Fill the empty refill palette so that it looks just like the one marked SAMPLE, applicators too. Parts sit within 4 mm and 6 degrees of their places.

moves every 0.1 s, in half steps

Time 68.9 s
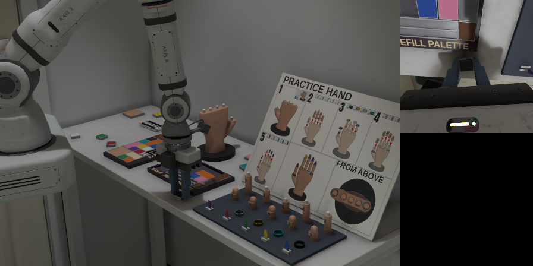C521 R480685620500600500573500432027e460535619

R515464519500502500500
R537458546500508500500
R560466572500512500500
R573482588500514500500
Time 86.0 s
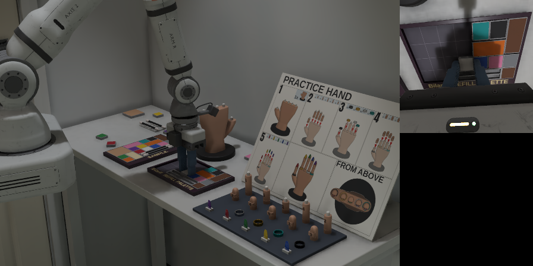C521 R484683650500600501562501421027e457536641

hold
R499500498500502500510
hold
hold
hold
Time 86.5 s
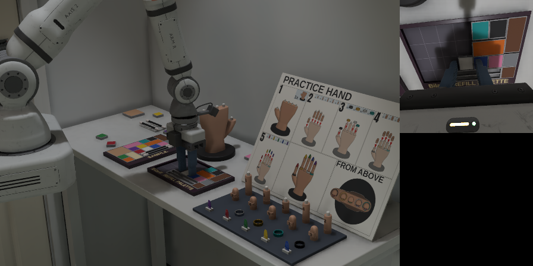C521 R484683650500600501561501421034e457536641

hold
hold
R498492501
R497478504
R488468525
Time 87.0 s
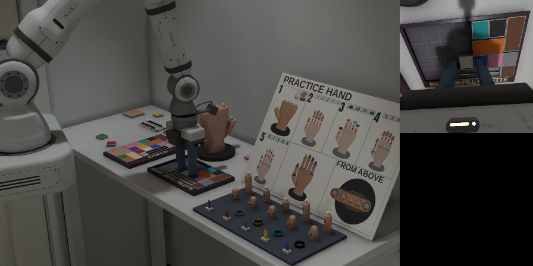C521 R484681651500600501561501421037e455534640

R473464556
R460472586498500501500
R454484603
R454494612
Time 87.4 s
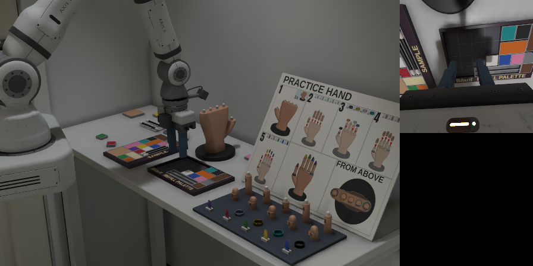C521 R478676664500600500561500421037e446530650

R460498618
R466500621
R470500624
R474500624
